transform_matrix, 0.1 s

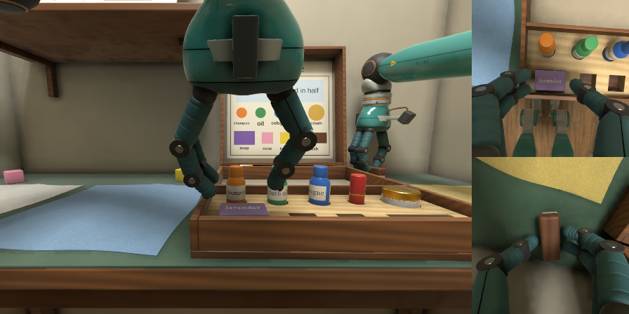R 673 -347 39, 2 0 -100, -36 93 -1, 33, tips 0 -25 146, 12 25 147, -12 25 147. L 379 -7 73, 37 -1 -93, -1 -100 1, 52, tips 0 35 145, 12 -33 147, -12 -34 146. Base. Head 0 7. Camera 181 0 118, 99 0 -12, 0 -100 0
right matrix: -0.932 -0.361 0.023 0.673 -0.361 0.933 -0.001 -0.347 -0.021 -0.009 -1.000 0.039; gripper: 0.033; thumb: 0.000 -0.025 0.146; index: 0.012 0.025 0.147; middle: -0.012 0.025 0.147
left matrix: 0.929 -0.008 0.370 0.379 -0.004 -1.000 -0.013 -0.007 0.370 0.010 -0.929 0.073; gripper: 0.052; thumb: 0.000 0.035 0.145; index: 0.012 -0.033 0.147; middle: -0.012 -0.034 0.146
base: 0.000 0.000 0.000
head: -0.001 0.119

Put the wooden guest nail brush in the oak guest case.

right matrix: -0.932 -0.361 0.023 0.673 -0.361 0.933 -0.001 -0.348 -0.021 -0.010 -1.000 0.039; gripper: 0.023; thumb: 0.000 -0.019 0.146; index: 0.012 0.019 0.147; middle: -0.012 0.020 0.147
left matrix: 0.924 -0.036 0.382 0.381 -0.029 -0.999 -0.023 0.007 0.382 0.010 -0.924 0.089; gripper: 0.045; thumb: 0.000 0.032 0.145; index: 0.012 -0.031 0.147; middle: -0.012 -0.031 0.146
head: -0.002 0.120
